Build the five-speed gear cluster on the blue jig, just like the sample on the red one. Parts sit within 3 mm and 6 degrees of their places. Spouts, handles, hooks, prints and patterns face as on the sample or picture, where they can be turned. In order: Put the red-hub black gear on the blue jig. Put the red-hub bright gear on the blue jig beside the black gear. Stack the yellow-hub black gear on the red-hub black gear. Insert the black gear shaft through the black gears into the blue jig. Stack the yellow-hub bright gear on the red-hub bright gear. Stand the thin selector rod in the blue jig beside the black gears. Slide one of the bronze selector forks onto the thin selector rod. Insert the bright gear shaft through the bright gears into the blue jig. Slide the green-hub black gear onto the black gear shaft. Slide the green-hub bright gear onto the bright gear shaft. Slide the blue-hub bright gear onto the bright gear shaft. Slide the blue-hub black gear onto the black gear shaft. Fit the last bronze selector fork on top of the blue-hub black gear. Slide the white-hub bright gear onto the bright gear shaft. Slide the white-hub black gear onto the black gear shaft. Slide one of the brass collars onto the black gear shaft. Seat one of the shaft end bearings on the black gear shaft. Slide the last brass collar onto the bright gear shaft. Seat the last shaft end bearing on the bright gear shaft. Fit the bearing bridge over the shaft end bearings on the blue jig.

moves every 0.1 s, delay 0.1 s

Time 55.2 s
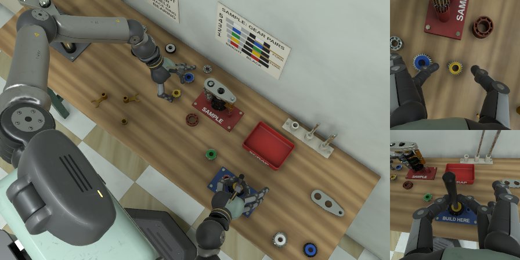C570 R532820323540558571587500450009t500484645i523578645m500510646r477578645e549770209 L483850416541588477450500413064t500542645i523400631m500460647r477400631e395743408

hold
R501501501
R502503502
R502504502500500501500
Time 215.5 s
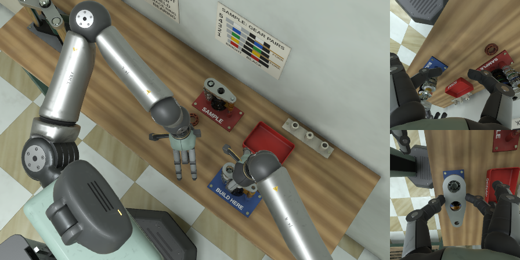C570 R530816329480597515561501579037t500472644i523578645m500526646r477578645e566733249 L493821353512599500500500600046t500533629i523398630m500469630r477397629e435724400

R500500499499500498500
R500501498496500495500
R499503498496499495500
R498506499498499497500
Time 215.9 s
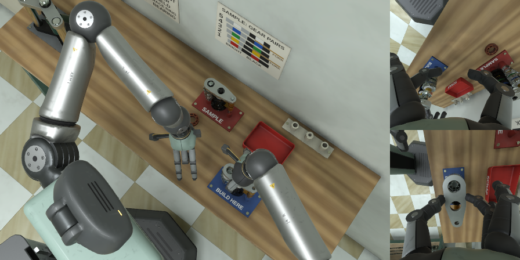C570 R530816329484598511561501579037t500472644i523578645m500526646r477578645e565732251 L494821353512599500500500600046t500533629i523398630m500469630r477397629e434724400

R499508499499500499500
R499508499
R499505499
hold
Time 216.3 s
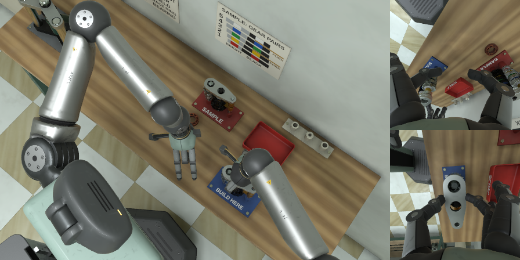C570 R530820329485598510561501580037t500472644i523578645m500526646r477578645e565733254 L494821353512599500500500600046t500533629i523398630m500469630r477397629e434724400

hold
hold
R499502500
R499504500
R499504500
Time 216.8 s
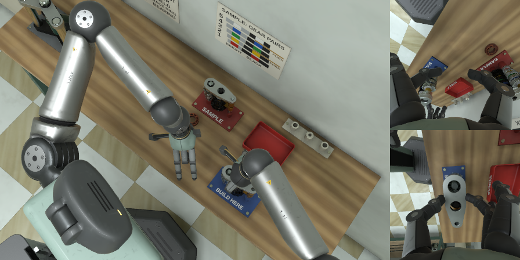C570 R530821329485598510561501580037t500472644i523578645m500526646r477578645e565734254 L493821353512599500500500600046t500533629i523398630m500469630r477397629e434724400

R499503500
R499503499
hold
hold
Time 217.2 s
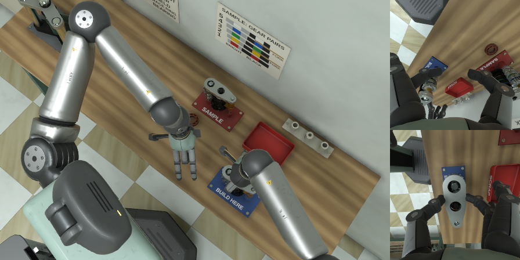C570 R530821329485598510561501580037t500472644i523578645m500526646r477578645e565734254 L493821353512599500500500600046t500533629i523398630m500469630r477397629e435724401

R499502501
R499501503
R497502503
R495502502
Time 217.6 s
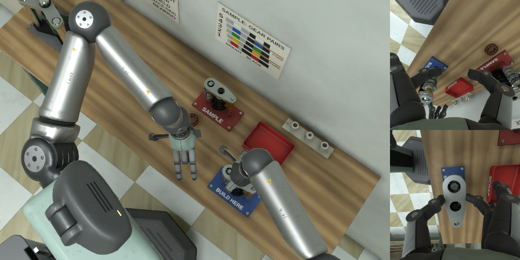C570 R530821330485598510561501579037t500472644i523578645m500526646r477578645e565734255 L493821353512599500500500600046t500533629i523398630m500469630r477397629e435724401

R494501499
R494502496
R496502495
R498502494
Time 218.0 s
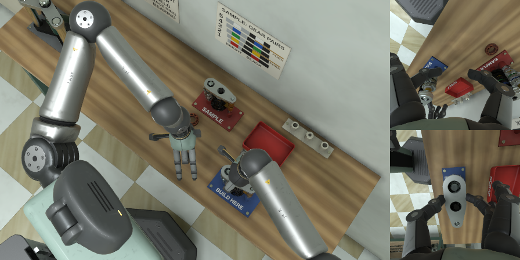C570 R529821329485598510561501580037t500473644i523578645m500526646r477578645e565734254 L494821353512599500500500600046t500533629i523398630m500469630r477397629e435724400

R500502494
R502502495
R504502496
R505502498
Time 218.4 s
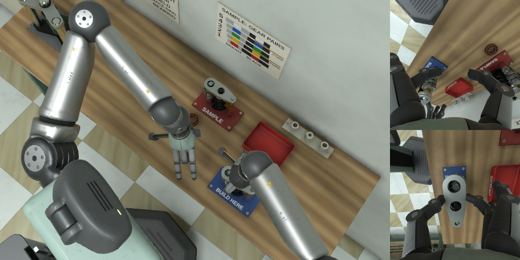C570 R530821328485598511560500580036t500472644i523578645m500526646r477578645e566735253 L493821354512599500500500600046t500533629i523398630m500469630r477397629e434724401

R505502500
R505502501
R503502503
R500501504
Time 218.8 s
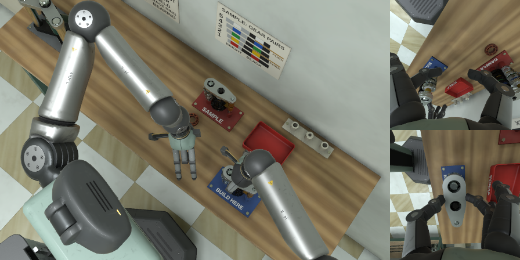C570 R531822329485598510560501580037t500472644i523578645m500526646r477578645e566735253 L493821353512599500500500600046t500533629i523398630m500469630r477397629e434724401

R498501503e498497506
R496500503
R495499501
R494499500
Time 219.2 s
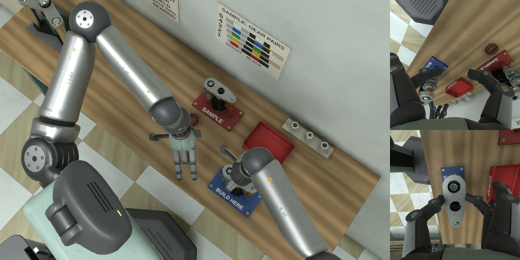C570 R530822330485598510561502579037t500472644i523578645m500526646r477578645e565734255 L494821353512599500500500600046t500533629i523398630m500469630r477397629e435724400

R497499498
R500499496
R500499496
hold
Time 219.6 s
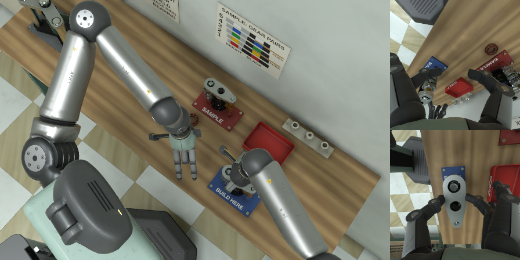C570 R530822329485598510561501580037t500472644i523578645m500526646r477578645e565734255 L494821353512599500500500600046t500533629i523398630m500469630r477397629e435724400

hold
R499500499t500522493m500466486
R499501499t500508498m500488497
Rt500499500m500500501
Rm500501500
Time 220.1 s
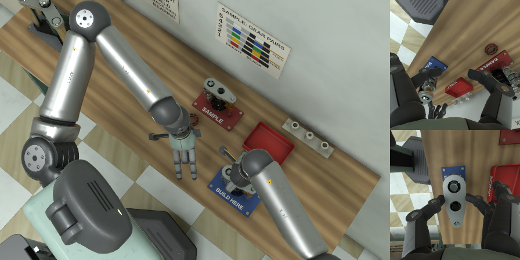C570 R530822329485598510561501580037t500472644i523578645m500527646r477578645e565734254 L493821353512599500500500600046t500533629i523398630m500469630r477397629e435724401

Rt500499500
R499499499t500499500
R499495499t500497500m500501500
R499490499t500492500i500508496m500506500r500508496
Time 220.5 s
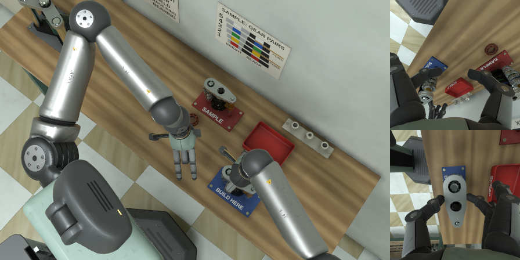C570 R530822329485598510561501580043t500470644i523578645m500530647r477578645e565734254 L493821353512599500500500600046t500533629i523398630m500469630r477397629e435724401

R498488501t500493500i500514492m500507499r500514493
R498488503t500496501i500514492m500505500r500514492
R498493502i500513492m500502500r500513491
Ri500510493r500512491
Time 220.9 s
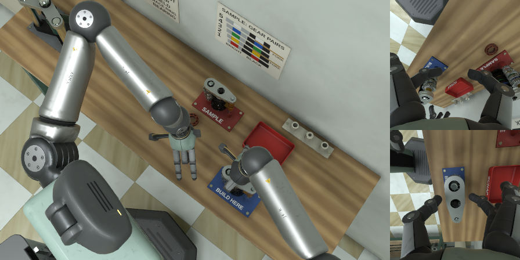C570 R529818330485598510561501580054t500464645i523591638m500536646r477591638e565732254 L493821353512599500500500600046t500533629i523398630m500469630r477397629e435724401

Ri500509494m500499500
Ri500507495r500506495
hold
R499499499
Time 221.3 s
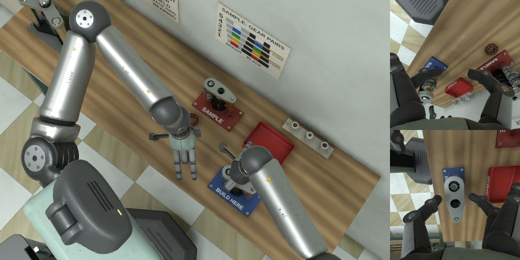C570 R529818330485598510561501580054t500464645i523602630m500535646r477602630e565732254 L493821353512599500500500600046t500533629i523398630m500469630r477397629e435724401

Rt500518500m500490501
Ri500501499
Rt500517500m500490501
Rm500489500
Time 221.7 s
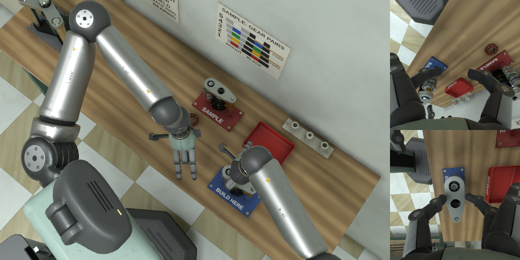C570 R529818330485598510561501580033t500477646i523601631m500527647r477602629e565732254 L493821353512599500500500600046t500533629i523398630m500469630r477397629e435724401

Rm500489499
Rm500491499
hold
hold
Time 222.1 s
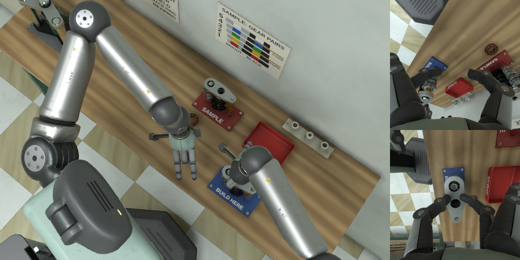C570 R529818330485598510561501580016t500483645i523601631m500516647r477602629e565732254 L493821353512599500500500600046t500533629i523398630m500469630r477397629e435724401

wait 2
R500500499
R500501499
hold
R499501499
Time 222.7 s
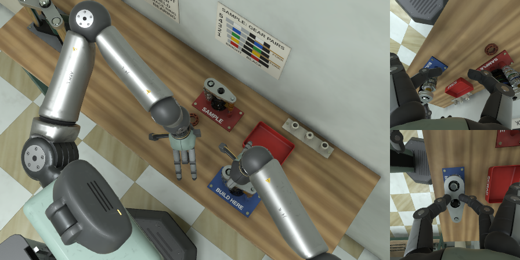C570 R530818330485598510561501580014t500483645i523601631m500515647r477602629e565732254 L493821353512599500500500600046t500533629i523398630m500469630r477397629e435724401

R499503499
R499506499
R499507499
R499508499t500501499
